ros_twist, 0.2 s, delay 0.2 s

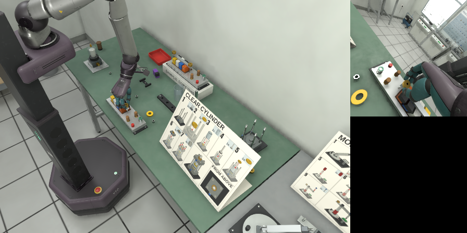R 200 -290 90, -2 -3 -100, -99 -15 2, 20, tips 15 29 124, 24 64 126, 6 63 125, -10 43 56, -22 42 51. Base. Camera -353 -1029 1009, 52 40 -75, 61 -79 0

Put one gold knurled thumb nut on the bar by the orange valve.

twist: {linear: {x: 0.001, y: -0.004, z: 0.001}, angular: {x: -0.01, y: -0.01, z: 1.80}}
gripper: {position: 0.035}
thumb: {thumb_x: 0.000, thumb_y: 0.005, thumb_z: 0.000}
index: {index_x: -0.005, index_y: -0.006, index_z: -0.005}
middle: {middle_x: 0.000, middle_y: -0.002, middle_z: 0.000}
ring: {ring_x: 0.000, ring_y: -0.003, ring_z: 0.020}
little: {little_x: 0.005, little_y: -0.007, little_z: 0.019}
cmd_vel: {linear: {x: 0.000, y: 0.000}, angular: {z: 0.00}}
